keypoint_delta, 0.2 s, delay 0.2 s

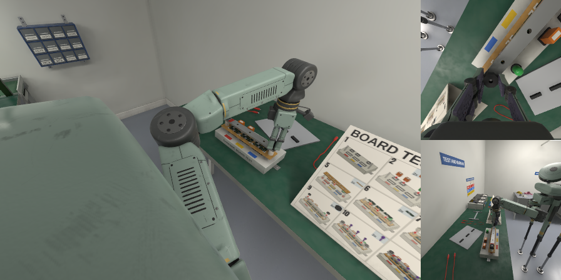R 235 410 459, -1 100 0, 24 0 97, 29. Base. Head 52 41. Camera 537, 0 66 75, 100 0 0

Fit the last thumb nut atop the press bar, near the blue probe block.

R502501499495500535510500460 B500500500
